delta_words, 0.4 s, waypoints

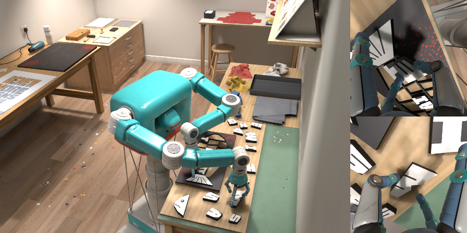R 241 1153 1130, -1 100 -1, 91 0 -41, 48, tips 0 -31 124, 96 0 108, 0 30 124, -94 0 111. L 53 1141 1316, 10 99 -1, -99 10 9, 29, tips 0 21 123, 87 0 116, 0 -21 123, -87 0 116. Base. Camera 1212, -2 54 84, 100 4 0

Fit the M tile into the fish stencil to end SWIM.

R right 2 down 22 near 1 close 11t500506500i501500500m500494500r498500498 L right 1 down 12 tipleft 1 close 14t500497498i501500499m500506497r499500499 B500500500
